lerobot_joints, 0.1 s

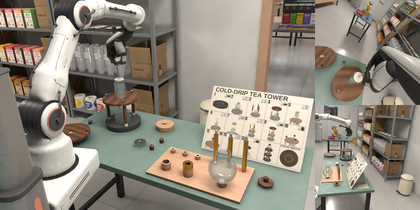R joints 11 32 70 14 82 -106, 728 5 340, 0 1 -100, 50 86 1, 0, tips 24 53 154, 26 76 157, 9 63 91, -15 60 81, -31 59 74. Torso joints 474. Camera -640 -561 731, 89 24 -39, 23 -97 -5
{"j1.pos": 11.3, "j2.pos": 31.6, "j3.pos": 70.0, "j4.pos": 14.4, "j5.pos": 82.1, "j6.pos": -105.6, "grip.pos": 0, "thumb_x.pos": 24.2, "thumb_y.pos": 52.8, "thumb_z.pos": 154.3, "index_x.pos": 26.2, "index_y.pos": 76.4, "index_z.pos": 156.7, "middle_x.pos": 9.2, "middle_y.pos": 63.0, "middle_z.pos": 91.3, "ring_x.pos": -14.5, "ring_y.pos": 60.1, "ring_z.pos": 81.4, "little_x.pos": -30.8, "little_y.pos": 58.6, "little_z.pos": 74.0, "t1.pos": 474.0}

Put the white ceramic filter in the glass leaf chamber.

{"j1.pos": 12.2, "j2.pos": 31.7, "j3.pos": 70.6, "j4.pos": 16.4, "j5.pos": 82.3, "j6.pos": -107.2, "grip.pos": 0, "thumb_x.pos": 25.4, "thumb_y.pos": 56.2, "thumb_z.pos": 153.5, "index_x.pos": 26.6, "index_y.pos": 73.0, "index_z.pos": 154.8, "middle_x.pos": 9.2, "middle_y.pos": 62.8, "middle_z.pos": 92.0, "ring_x.pos": -14.8, "ring_y.pos": 60.4, "ring_z.pos": 80.8, "little_x.pos": -30.3, "little_y.pos": 58.6, "little_z.pos": 74.1, "t1.pos": 474.0}
